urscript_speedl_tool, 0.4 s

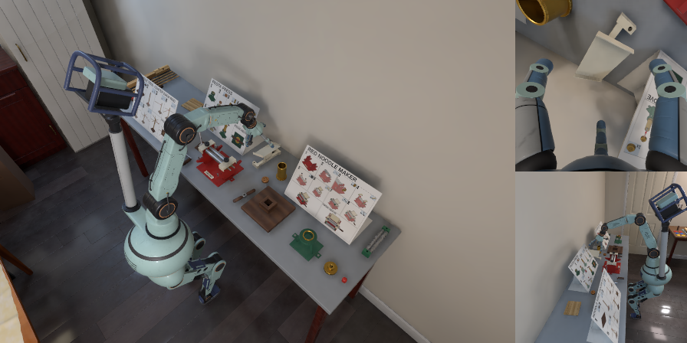R -3 1212 1271, 31 92 26, -70 3 71, 142, tips 0 -82 147, 71 41 147, -71 41 147. Base. Camera 1396, -1 76 65, 100 2 0

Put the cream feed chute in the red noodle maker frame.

speedl(in_tool([-0.023, 0.000, 0.053, 0.26, 0.50, -0.04]), a=5)
rq_move(0)
set_thumb([0.000, 0.000, 0.000])
set_index([0.000, 0.000, 0.000])
set_middle([0.000, 0.000, 0.000])
set_base([0.000, 0.000, 0.000])
